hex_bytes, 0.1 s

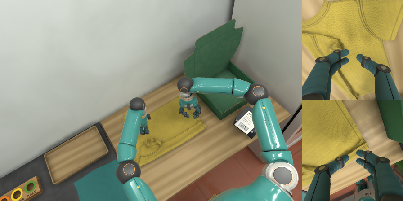R 52 1086 601, 10 99 -13, 99 -10 0, 17, tips 0 -18 145, 12 17 147, -12 16 147. L -192 1109 556, 0 100 1, -2 -1 100, 18, tips 0 18 145, 12 -17 146, -12 -17 147. Base. Camera 1189, -12 83 54, 99 15 0

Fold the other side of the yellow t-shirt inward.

7FE7F47FE817838721DB9800800800800800800800800800800800800800800800DA7800800800800800800800800800800800800
